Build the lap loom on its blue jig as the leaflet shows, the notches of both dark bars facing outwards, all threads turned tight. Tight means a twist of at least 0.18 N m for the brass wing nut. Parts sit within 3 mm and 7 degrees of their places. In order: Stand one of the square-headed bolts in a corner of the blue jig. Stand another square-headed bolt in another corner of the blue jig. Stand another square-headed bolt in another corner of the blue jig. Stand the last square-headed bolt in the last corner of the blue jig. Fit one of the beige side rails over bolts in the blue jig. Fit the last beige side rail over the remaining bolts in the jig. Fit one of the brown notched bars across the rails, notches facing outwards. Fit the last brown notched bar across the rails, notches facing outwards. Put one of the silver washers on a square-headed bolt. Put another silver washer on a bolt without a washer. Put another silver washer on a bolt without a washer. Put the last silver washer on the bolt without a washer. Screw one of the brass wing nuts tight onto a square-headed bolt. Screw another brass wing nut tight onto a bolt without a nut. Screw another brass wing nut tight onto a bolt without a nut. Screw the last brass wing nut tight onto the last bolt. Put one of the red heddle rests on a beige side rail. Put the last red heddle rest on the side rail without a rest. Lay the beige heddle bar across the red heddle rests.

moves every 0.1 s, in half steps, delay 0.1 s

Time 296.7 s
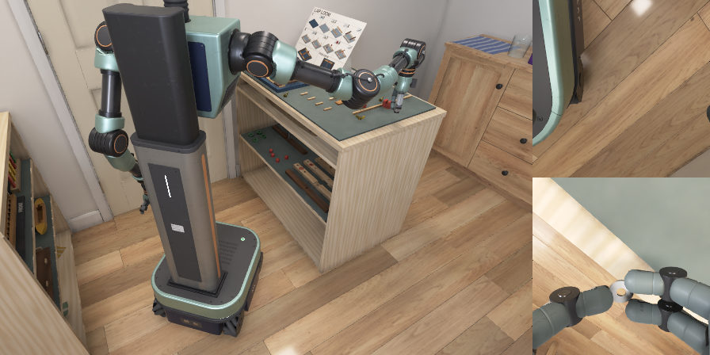C539 R627653545500600501525499597007t500486630i512510631m488510631e571607490 L370780522494600501404494528126t500575645i512426647m488426647e366652483

R473496551500494500500t500503499i500496498m500496498
R460498579500490500500
R451498590500490498500
R444498595500488498500
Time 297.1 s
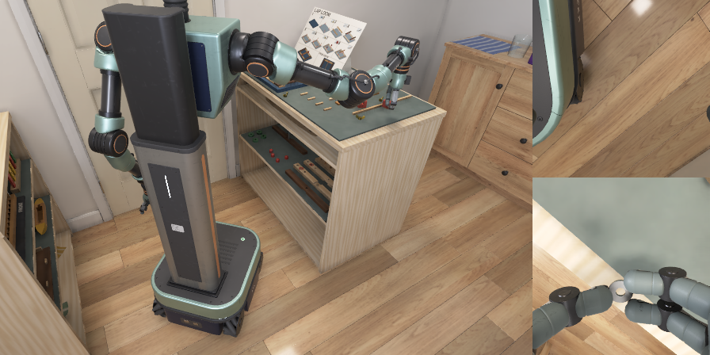C539 R623653555500600501521499598007t500485630i512510631m488510631e569611499 L370780522494600501404494528126t500575645i512426647m488426647e366652483

R442496593500488500500
R437496591500488500500
R433496590500488500500
R427498586500486498500
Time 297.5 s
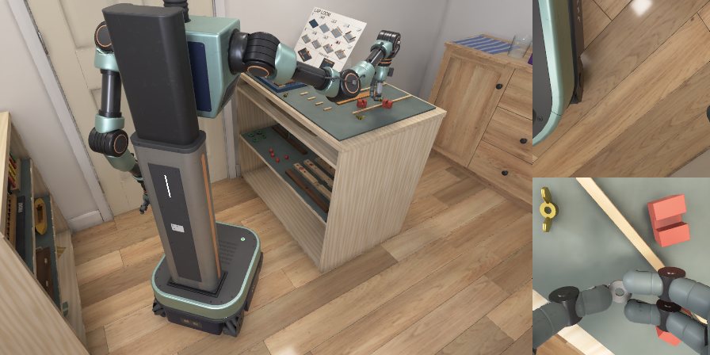C539 R612653574500600501513500599007t500485630i512509630m488509631e562615515 L370780522494600501404494528126t500575645i512426647m488426647e366652483

R426498582500486500500
R422498581500488500500
R420496577500488500500
R417496573502488500500
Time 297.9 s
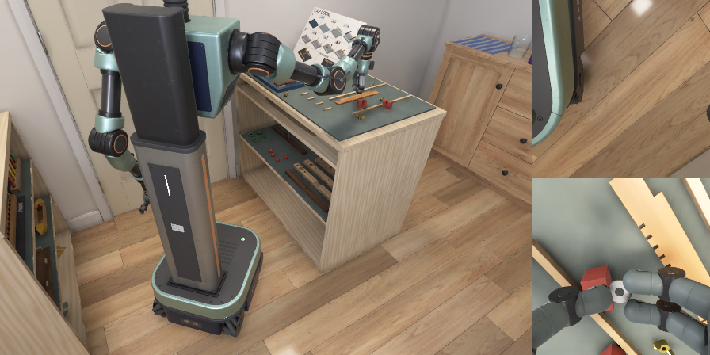C539 R597653592500600500503500600007t500485630i512509630m488509631e553616530 L370780522494600501404494528126t500575645i512426647m488426647e366652483

R415496571502488500500
R413498568500488500500
R410498564500488500500
R406498560500488500500
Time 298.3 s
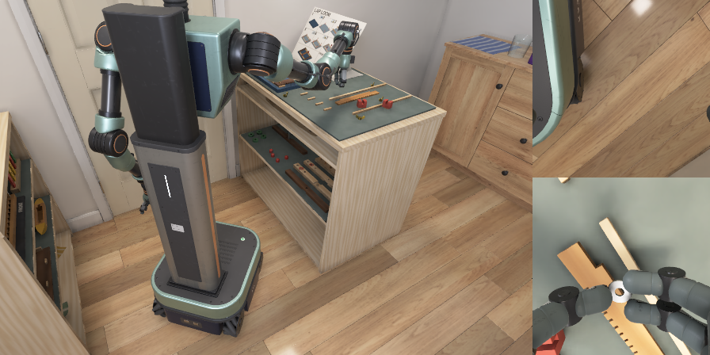C539 R580653607500600500495500600007t500485630i512509630m488509631e542617541 L370780522494600501404494528126t500575645i512426647m488426647e366652483

R405496556500488500500
R401498553500488500500
R403498549502488500500
R396498547502488500500t500505497i500498499m500498499
